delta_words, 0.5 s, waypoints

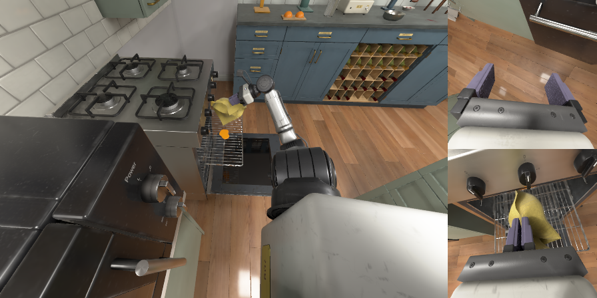R 43 469 635, -83 55 7, 9 0 100, 3. L 48 437 -708, -46 79 -41, -18 37 91, 94. Base. Head -80 54. Camera 1306, 0 81 58, 100 0 0

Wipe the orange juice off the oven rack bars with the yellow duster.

R left 26 down 38 away 4 tipaway 2 cw 21 tipleft 6 close 3 L right 0
